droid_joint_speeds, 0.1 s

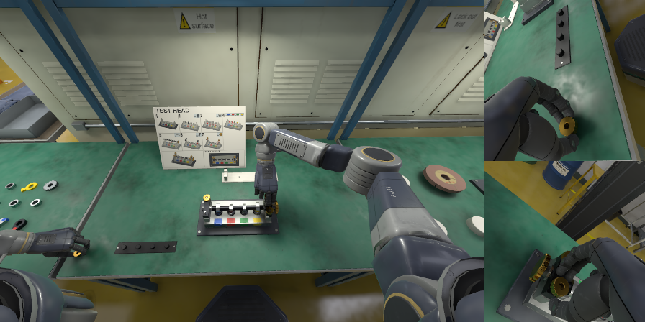R joints 14 74 -93 54 103 -106 -138, 451 -104 124, 0 0 -100, -100 -1 0, 32, tips 15 24 125, 23 71 125, 6 71 125, -10 40 66, -21 39 60. L joints 83 66 -100 27 117 -87 -132, 293 583 16, 0 0 -100, -35 94 0, 21, tips 15 -28 124, 24 -64 126, 6 -64 125, -10 -40 66, -21 -39 60. Torso joints 653. Base. Camera 112 1 711, 66 -1 -75, -2 -100 0

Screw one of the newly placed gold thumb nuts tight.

[0.00, 0.00, 0.00, 0.00, 0.00, 0.00, 0.00, 0.67, 0.000, 0.000, 0.000, 0.000, 0.000, 0.000, 0.000, 0.000, 0.000, 0.000, 0.000, 0.000, 0.000, 0.000, 0.000, 0.06, 0.02, 0.00, 0.11, -0.01, 0.01, 0.06, 0.96, 0.005, -0.035, -0.011, 0.000, 0.016, -0.006, 0.000, 0.017, -0.005, 0.000, 0.000, 0.000, 0.000, 0.000, 0.000, 0.000, 0.000, 0.000, 0.00]
